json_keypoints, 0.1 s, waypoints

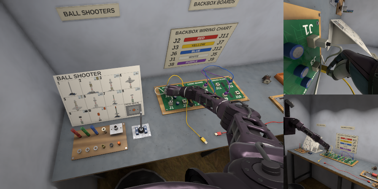R 586 -274 888, 83 1 -56, 1 100 3, 0, tips 12 35 103, 14 47 105, 5 37 59, -8 34 52, -18 33 47. Base. Camera 118 -14 1526, 58 -11 -81, -19 -98 0
{"arm": {"points": [486.9, -274.8, 955.2, 586.2, -283.5, 887.7, 586.3, -263.5, 888.3], "thumb": [11.9, 35.2, 102.8], "index": [13.6, 46.6, 104.7], "middle": [5.4, 37.0, 58.7], "ring": [-8.5, 34.4, 52.4], "little": [-18.3, 32.9, 47.4]}, "base": [0.0, 0.0, 0.000]}

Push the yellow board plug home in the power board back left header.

{"arm": {"points": [485.5, -279.3, 938.5, 584.3, -290.6, 870.5, 584.8, -269.7, 870.9], "thumb": [13.1, 37.4, 102.0], "index": [13.9, 42.4, 103.0], "middle": [5.3, 36.9, 58.4], "ring": [-8.6, 33.7, 53.0], "little": [-18.1, 32.9, 47.4]}, "base": [0.0, 0.4, -0.001]}
